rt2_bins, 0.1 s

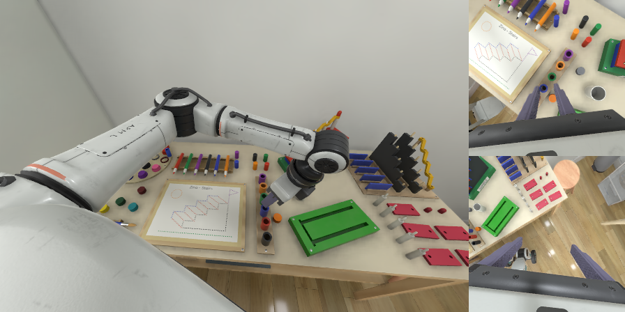R 328 -419 1107, 17 -4 -98, -26 -97 0, 128. L 429 66 848, 10 28 -95, 93 -36 -1, 37. Base. Head 29 43. Camera 143 39 1278, 64 35 -68, 48 -88 0

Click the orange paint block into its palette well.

0 128 128 128 128 128 128 0 128 119 123 128 128 131 181 128 128 128 128 128
